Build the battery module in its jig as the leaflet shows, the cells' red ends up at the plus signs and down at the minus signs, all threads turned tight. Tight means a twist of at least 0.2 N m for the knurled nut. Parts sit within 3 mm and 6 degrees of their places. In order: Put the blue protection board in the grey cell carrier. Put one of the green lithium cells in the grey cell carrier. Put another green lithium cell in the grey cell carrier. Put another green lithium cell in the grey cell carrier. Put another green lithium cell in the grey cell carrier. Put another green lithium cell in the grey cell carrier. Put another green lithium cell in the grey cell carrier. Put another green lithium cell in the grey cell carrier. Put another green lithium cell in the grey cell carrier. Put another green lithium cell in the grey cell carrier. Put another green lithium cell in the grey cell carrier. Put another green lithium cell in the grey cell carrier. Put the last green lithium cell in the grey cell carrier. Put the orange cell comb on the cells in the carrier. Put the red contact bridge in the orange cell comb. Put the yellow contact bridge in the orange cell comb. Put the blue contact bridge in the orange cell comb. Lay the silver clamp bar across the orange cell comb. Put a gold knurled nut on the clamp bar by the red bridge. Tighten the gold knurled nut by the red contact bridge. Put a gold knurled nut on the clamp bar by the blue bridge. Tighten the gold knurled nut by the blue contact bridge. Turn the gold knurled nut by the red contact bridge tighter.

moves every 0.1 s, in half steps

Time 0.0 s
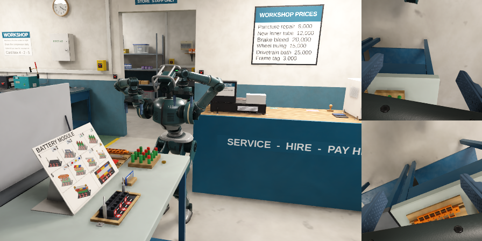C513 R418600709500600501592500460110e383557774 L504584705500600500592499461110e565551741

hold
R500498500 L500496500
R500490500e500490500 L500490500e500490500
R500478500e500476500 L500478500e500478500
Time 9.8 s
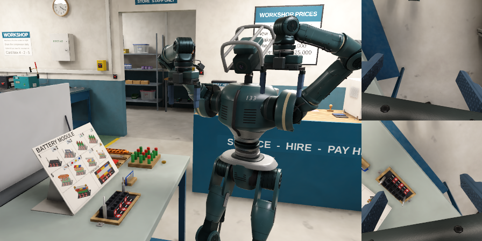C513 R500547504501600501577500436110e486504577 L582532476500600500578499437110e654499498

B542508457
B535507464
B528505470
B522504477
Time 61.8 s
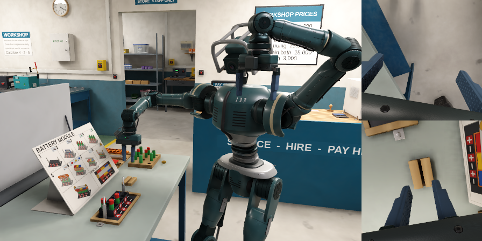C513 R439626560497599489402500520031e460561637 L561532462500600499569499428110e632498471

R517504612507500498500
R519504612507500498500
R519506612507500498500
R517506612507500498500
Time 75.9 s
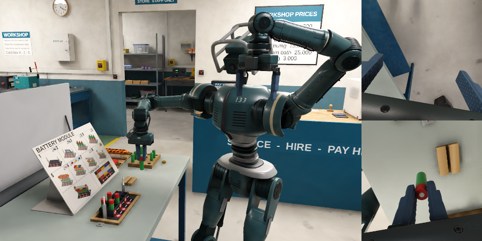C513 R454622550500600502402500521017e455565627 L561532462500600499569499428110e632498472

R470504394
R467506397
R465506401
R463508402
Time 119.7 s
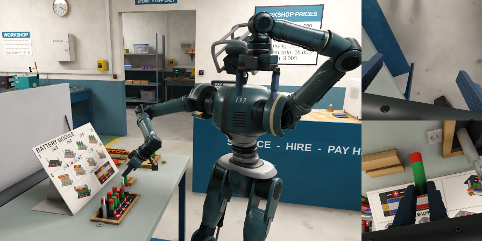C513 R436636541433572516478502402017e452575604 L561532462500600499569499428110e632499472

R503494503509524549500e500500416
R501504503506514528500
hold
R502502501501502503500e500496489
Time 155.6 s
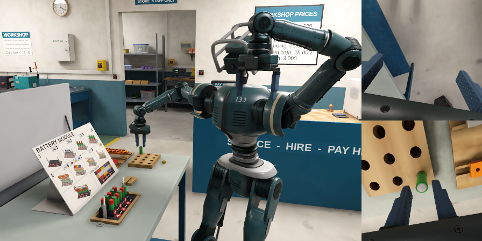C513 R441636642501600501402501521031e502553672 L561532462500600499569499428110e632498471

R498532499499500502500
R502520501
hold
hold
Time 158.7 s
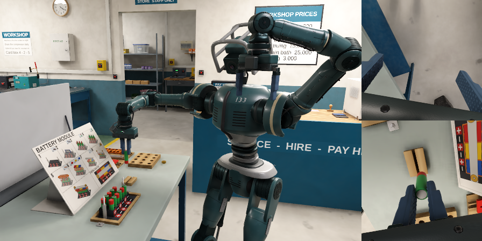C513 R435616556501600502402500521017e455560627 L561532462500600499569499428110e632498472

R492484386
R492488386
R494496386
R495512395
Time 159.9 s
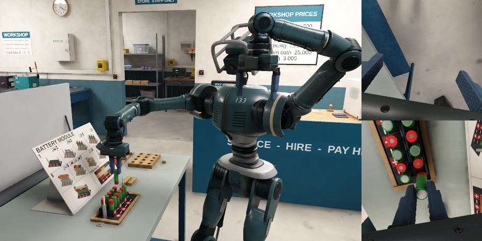C513 R433623517500600501402500521017e450564589 L561532462500600499569499428110e632499472

R502534501
R502550501
R501556503
R502554501
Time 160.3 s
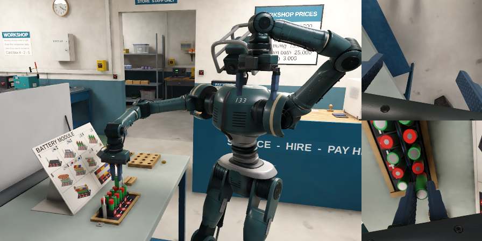C513 R433633517500600501402500521017e451568589 L561532462500600499569499428110e632499472

R500546500
R500534500
R500522500
R500510500
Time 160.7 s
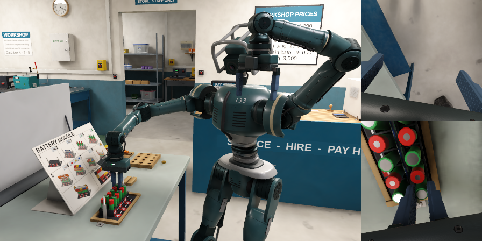C513 R434640517500600501402500521017e451571588 L561532462500600499569499428110e632499472

hold
hold
R500502500500500500510
R500502500500500500506
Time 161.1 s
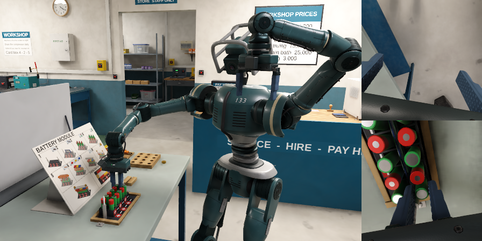C513 R434641517500600501402500521026e451571588 L561532462500600499569499428110e632499472

hold
hold
R500496500
R500476500
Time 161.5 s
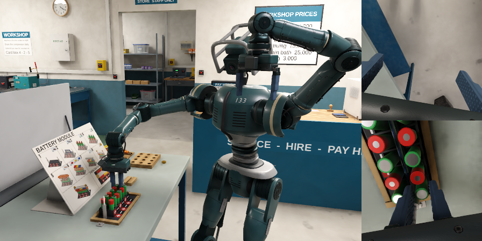C513 R434640517500600501402500521023e451571588 L561532462500600499569499428110e632499472

R499450502
R500420504500502500500
R501404513500504500540
R498408540500508500540
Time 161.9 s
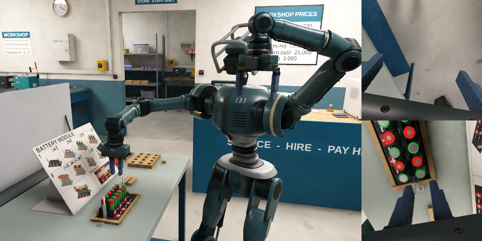C513 R434622519500600501403500523029e450565591 L561532462500600499569499428110e632499472

R498428568501514498540
R496458593501522498540
R496484606500530500533
R496506610500536500500
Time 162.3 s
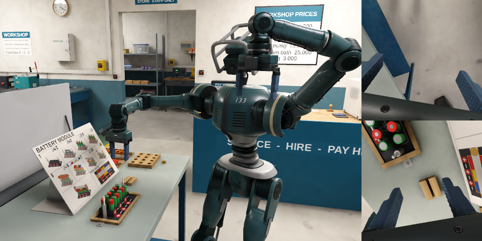C513 R433615540500600501409500540065e450561609 L561532462500600499569499428110e632499472

R496516610500538500500
R493522609501536498500e529494597
R489522607501536498500
R486522608500538500500
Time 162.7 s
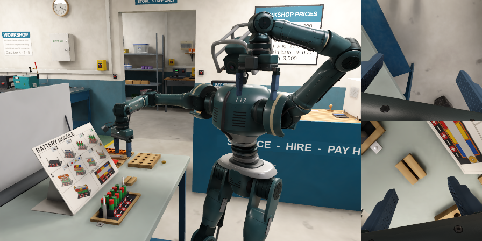C513 R431619563501600500423500564075e457560630 L561532462500600499569499428110e632498472

R484524609502538501500
R480524608502538501500
R477522605500536500500
R472522605500536500500
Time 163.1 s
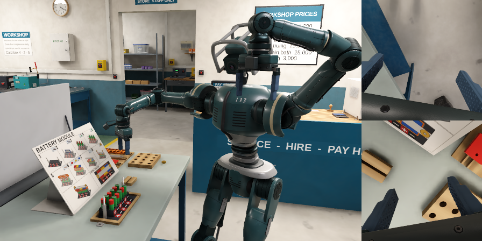C513 R427624586500600501444500583075e466559647 L561532462500600499569499428110e632499472

R468522606500538500500
R466522605500538500500
R463522602500536500500
R459522600500536500500
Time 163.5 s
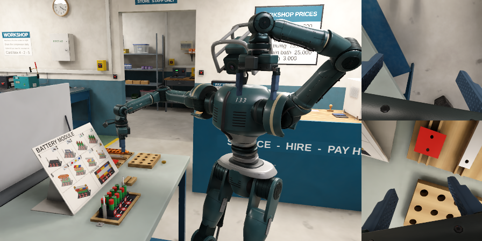C513 R419629609500600500470500595075e474557655 L561532462500600499569499428110e632499472

R456522599500538500500
R452522597502538501500
R449522598502538501500
R448522596500536500500
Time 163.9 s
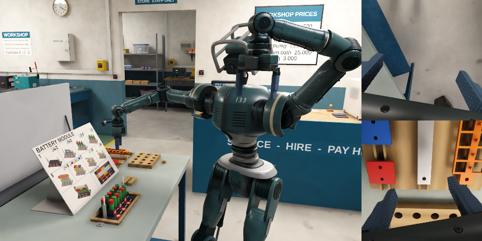C513 R409633631501600501498499600075e476556656 L561532462500600499569499428110e632499472

R448524596500534500500
R448528591502528501500
R449530588502522501500
R462530567500514500500
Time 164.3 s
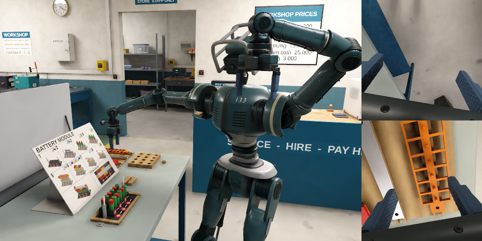C513 R398639650501600501518499598075e470560651 L561532462500600499569499428110e632499472

R476528540500506500500
R487518518501502503500
hold
hold
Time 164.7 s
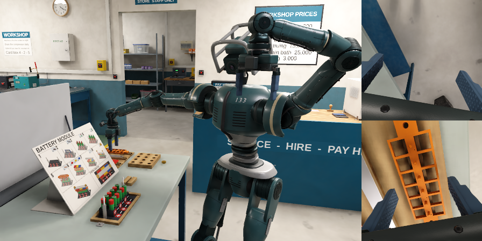C513 R396642654500600501519499598075e466563646 L561532462500600499569499428110e632499472

hold
R501516498501500498500
R500530500
R498532499
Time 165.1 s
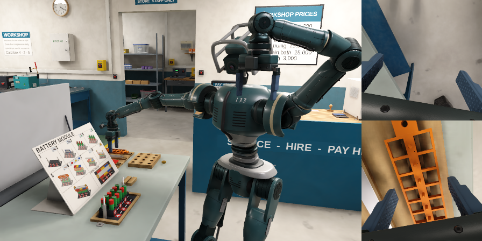C513 R396646654501600501519499598075e465564645 L561532462500600499569499428110e632499472

R500524500
R501514498
hold
hold
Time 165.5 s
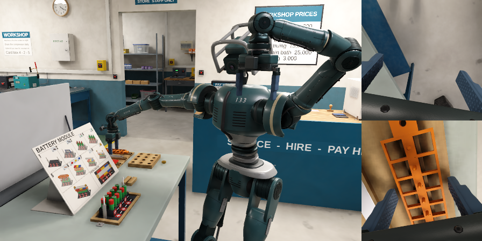C513 R396649653501600501519499598075e464566643 L561532462500600499569499428110e632498472

R500500500500500500460
R500500500500500500460
R499500502500500500460
R500500500500500500460
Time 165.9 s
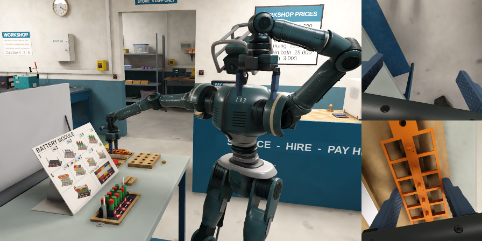C513 R396649654501600501519499598059e464566643 L561532462500600499569499428110e632498472

R500500500500500500490
R500500500500500500490
R500500500500500500490
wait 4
R500478500
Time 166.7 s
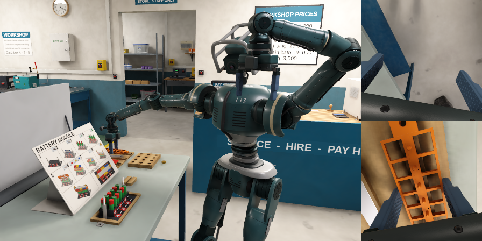C513 R396649653501600501519499598058e464566643 L561532462500600499569499428110e632498472

R501452498500498500500
R507426492
R516410480500496500500
R531412463500490500500
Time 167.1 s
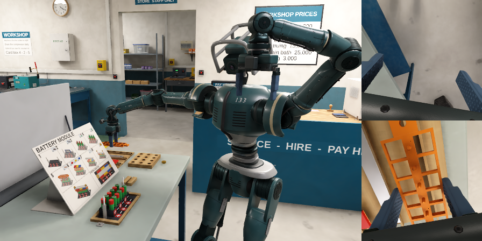C513 R397635651501600501517498598058e469559650 L561532462500600499569499428110e632498472

R547428443500486500500
R560454429500480500500
R564474422499474497500
R568490419499470497500
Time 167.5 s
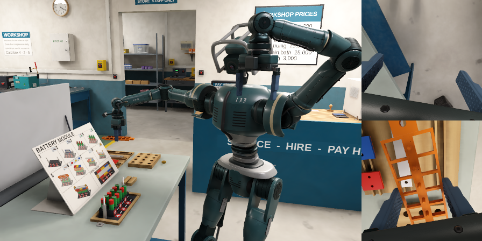C513 R409623637500600502503498600058e479554659 L561532462500600499569499428110e632498472

R569498415499468497500e521496517
R568502413498468499500e514500509
R564502411498468499500e505502504
R559502409499468497500
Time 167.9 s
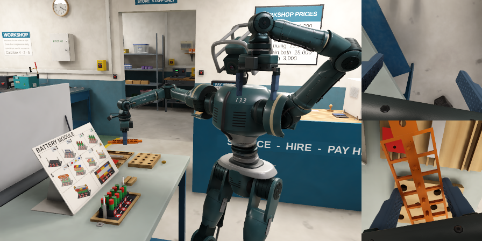C513 R423623619500600502480498598058e483554662 L561532462500600499569499428110e631499472

R554502405499468497500
R550504403501468498500
R546502402500468500500
R541502400498468499500
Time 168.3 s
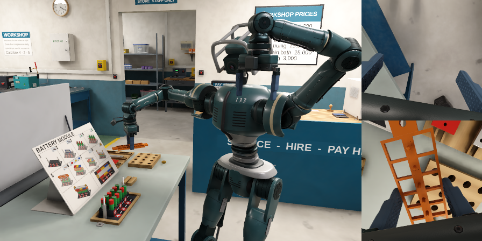C513 R434623598500600502456498590058e477555657 L561532462500600499569499428110e632498472

R536500400498468499500
R531502398500468500500
R524502398500470500500
R519500394499470497500
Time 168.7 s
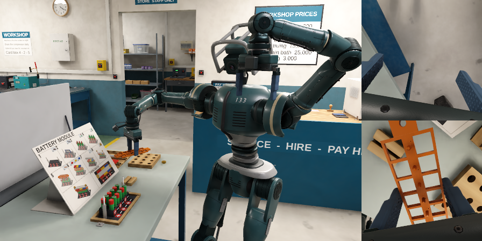C513 R441624576500600501436499577058e466560645 L561532462500600499569499428110e632499472

R513500394500468500500e446520413
R507500393500468500500e450516406
R502500394500468500500
R499500392498468499500
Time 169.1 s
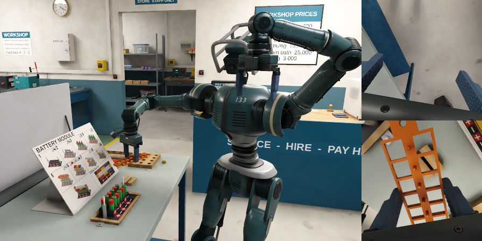C513 R443624553501600502420500560058e455565626 L561532462500600499569499428110e632498472

R494500393497468501500
R488500392499468502500
R484500395500470500500
R483502395500470500500
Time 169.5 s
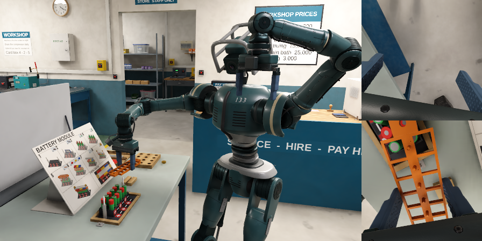C513 R440624530501600502408500539058e450567603 L561532462500600499569499428110e632498472

R480504396497472501500
R479506398497478501500
R480510402500484500500
R484516425500490500500
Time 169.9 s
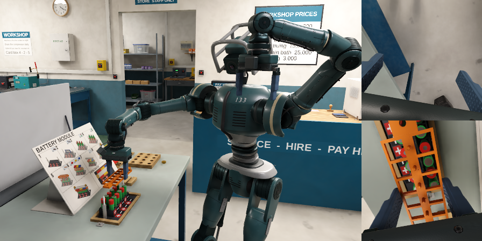C513 R436626508501600502403501523058e453568580 L561532462500600499569499428110e632498472

R489518455499496502500
R493512480
hold
hold
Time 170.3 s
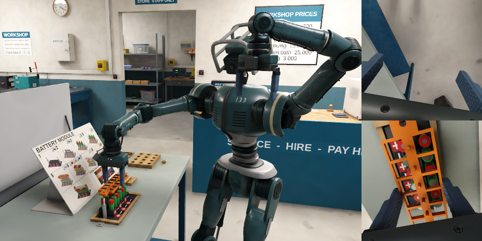C513 R435628501500600502402500521058e455569573 L561532462500600499569499428110e632498472

hold
R497506501
R497514501499500502500
R497516501
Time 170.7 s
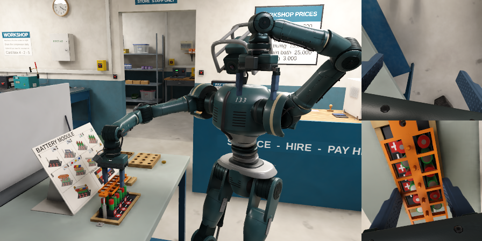C513 R435630501500600501402499521058e455570573 L561532462500600499569499428110e632498472

R497512501
hold
R500502500
hold
hold
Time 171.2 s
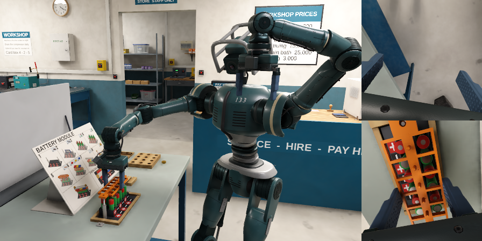C513 R434631502499600501402499521058e455570573 L561532462500600499569499428110e632498472

R500504500
R500512500
R500526500
R500536500
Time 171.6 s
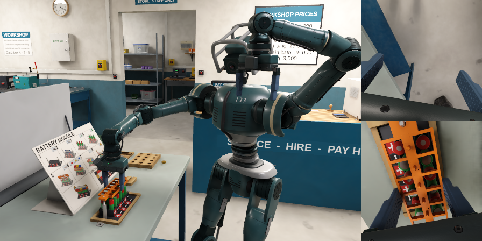C513 R434634502499600501402499521058e455572573 L561532462500600499569499428110e632498472

R500534500
R500524500
R500512500
hold
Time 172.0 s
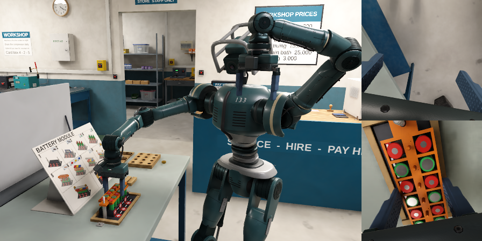C513 R434639502499600501402499521058e456574572 L561532462500600499569499428110e632498472

hold
R500502500500500500511
hold
hold
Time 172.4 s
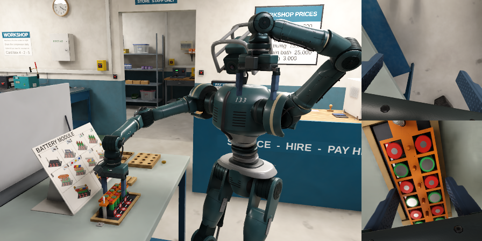C513 R434640502499600501402499521069e456574572 L561532462500600499569499428110e632498472

hold
R500486500
R500466500
R499448515500504500493
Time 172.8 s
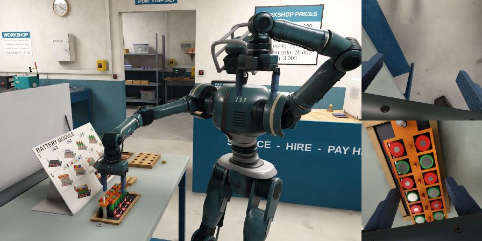C513 R434635502499600501402499521069e456573573 L561532462500600499569499428110e632498472

R499440540498508499500
R497448570496516500500
R495466592493528502500
R495484603493536502500
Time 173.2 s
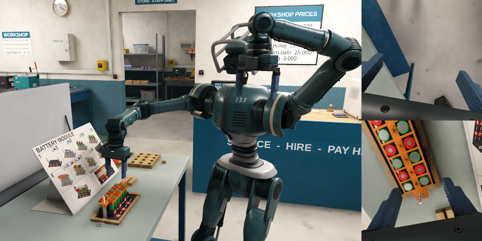C513 R434626518498600497407499537062e451569589 L561532462500600499569499428110e632498472

R496496606492542503500
R494502605492544503500e505486615
R494504605492544503500e515488613
R494504605492542505500e524490610
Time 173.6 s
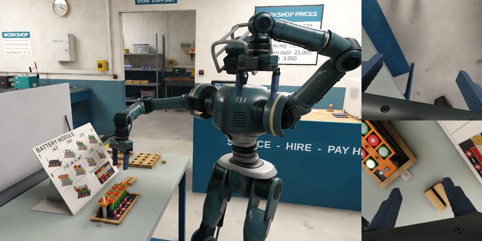C513 R432626540493599493423499564062e452567615 L561532462500600499569499428110e632499472

R493506607493542506500
R494506605493542506500
R493506607495544507500
R493506607495544507500
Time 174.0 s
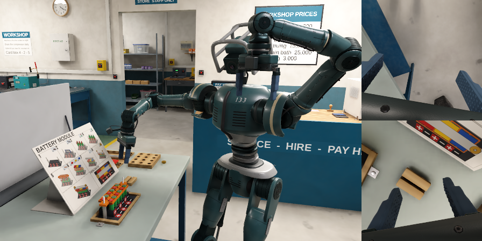C513 R431627564485598492448499585062e460563637 L561532462500600499569499428110e632498471

R493506607497544507500
R491506606496542509500
R491508608496542509500
R488508609499544508500
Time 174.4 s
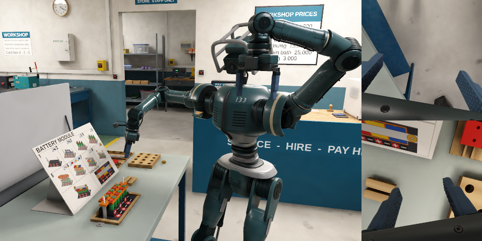C513 R429628587476597495478499598062e472557653 L561532462500600499569499428110e632498471

R486510608499544508500e556476549
R483514601499540508500
R479516595501538509500
R468522573502532507500
